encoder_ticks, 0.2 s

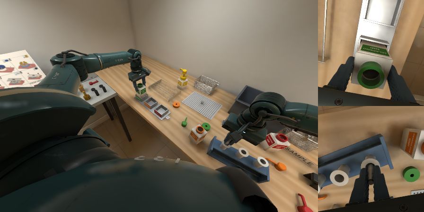R joints 94 30 -105 106 -90 77 -97, 420 -89 123, 0 0 -100, 13 99 0, 9. L joints 81 61 -91 67 -89 79 -96, 515 475 101, 2 -3 -100, -98 20 -2, 56. Torso joints 471. Base. Camera 96 44 539, 57 38 -73, 55 -83 0
3114,2389,858,3254,1019,2921,947,9,2974,2742,1008,2806,1039,2948,953,56,471,0,0,2048

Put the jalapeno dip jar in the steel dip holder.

3114,2389,858,3254,1019,2921,947,8,2953,2736,1006,2796,1039,2926,949,53,471,0,0,2048
